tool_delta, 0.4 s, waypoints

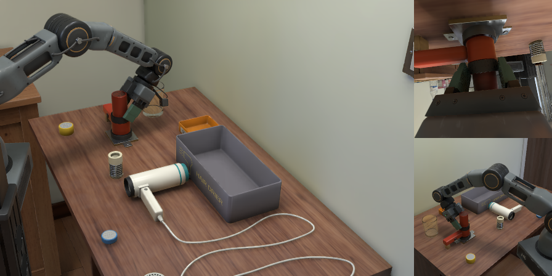R -233 837 1537, -53 74 -41, 61 -1 -79, 56. Base. Camera 919, 1 51 86, 100 -3 0

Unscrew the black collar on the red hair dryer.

R497491503446500438489
